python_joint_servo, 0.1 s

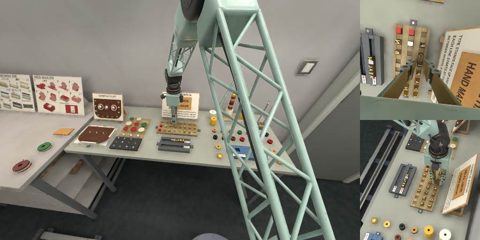R joints -24 42 96 0 43 -66, 770 337 50, 0 0 -100, 100 0 0, 27. Torso joints 21. Camera 65 219 660, 76 8 -65, 11 -99 0
arm.servo_j([-0.427, 0.726, 1.677, 0.000, 0.744, -1.147])
arm.gripper.move(0.027)
torso.move(0.021)

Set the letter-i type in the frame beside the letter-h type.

arm.servo_j([-0.427, 0.728, 1.681, 0.000, 0.735, -1.147])
